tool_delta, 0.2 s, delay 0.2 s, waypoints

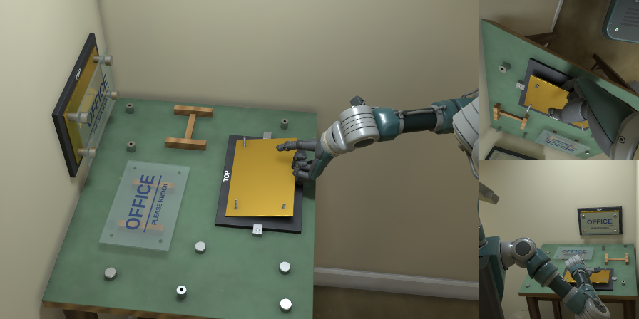R 112 1003 951, -90 29 33, 27 96 -9, 14, tips 23 35 126, 21 86 126, 5 40 63, -12 92 122, -20 38 54. Base. Camera 1919, 1 73 68, 100 -1 0

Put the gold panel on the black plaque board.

R504504487500500499506t500500500i500513498m500500500r500509497l500499501
